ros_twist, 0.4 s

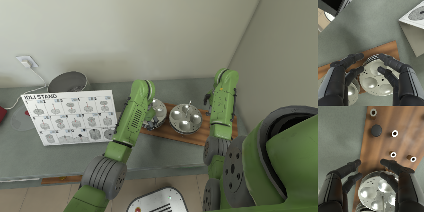R 452 -445 109, 7 -4 -100, -95 31 -8, 44, tips 18 -30 147, 18 30 147, -18 30 146, -18 -30 147. L 467 -82 125, -2 2 -100, 80 60 0, 33, tips 18 25 146, 18 -24 147, -18 -24 146, -18 25 147. Base. Camera 102 -25 806, 54 -18 -82, -32 -95 0

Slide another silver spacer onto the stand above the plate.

right_twist: {linear: {x: -0.041, y: -0.018, z: -0.002}, angular: {x: 0.03, y: -0.11, z: -0.70}}
right_gripper: {position: 0.044}
right_thumb: {thumb_x: 0.000, thumb_y: 0.000, thumb_z: 0.000}
right_index: {index_x: 0.000, index_y: 0.000, index_z: 0.000}
right_middle: {middle_x: 0.000, middle_y: 0.000, middle_z: 0.000}
right_ring: {ring_x: 0.000, ring_y: 0.000, ring_z: 0.000}
left_twist: {linear: {x: 0.019, y: 0.071, z: 0.010}, angular: {x: -0.02, y: 0.02, z: 0.33}}
left_gripper: {position: 0.033}
left_thumb: {thumb_x: 0.000, thumb_y: 0.000, thumb_z: 0.000}
left_index: {index_x: 0.000, index_y: 0.000, index_z: 0.000}
left_middle: {middle_x: 0.000, middle_y: 0.000, middle_z: 0.000}
left_ring: {ring_x: 0.000, ring_y: 0.000, ring_z: 0.000}
cmd_vel: {linear: {x: 0.000, y: 0.000}, angular: {z: 0.000}}
